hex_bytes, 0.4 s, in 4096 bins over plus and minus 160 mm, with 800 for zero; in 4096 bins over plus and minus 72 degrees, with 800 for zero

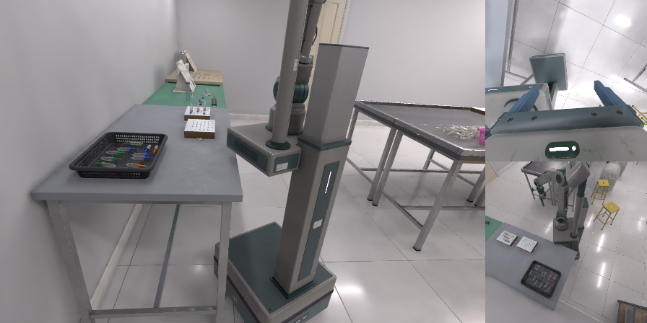R 293 163 1342, 0 100 0, 84 0 54, 110. Base. Camera 465, 3 43 90, 100 -8 0

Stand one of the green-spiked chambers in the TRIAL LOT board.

800800800800800800000C6E862923
